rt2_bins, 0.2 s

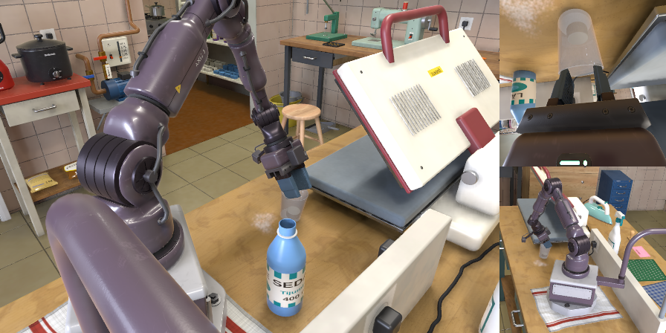R 350 187 91, 26 -43 -86, 87 49 2, 35. Camera 26 -431 533, 28 83 -48, 94 -33 -2

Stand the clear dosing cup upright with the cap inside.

0 126 131 124 111 119 130 156
